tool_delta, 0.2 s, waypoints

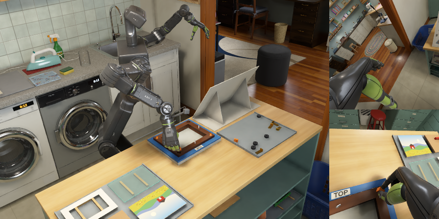R 10 986 1299, 23 92 31, -3 33 -94, 0, tips 16 37 124, 16 54 125, 7 45 63, -10 43 56, -22 42 51. L 206 730 2227, 0 100 0, -99 0 -15, 96, tips 15 12 123, 21 -106 124, 4 -106 125, -13 -107 122, -28 -104 102. Base. Camera 1061, -3 50 86, 100 6 0

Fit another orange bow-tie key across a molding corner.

R499502502497498502500t502512496i502486495m500500501r500500500l500500500 L500500500500500500500 B500500500
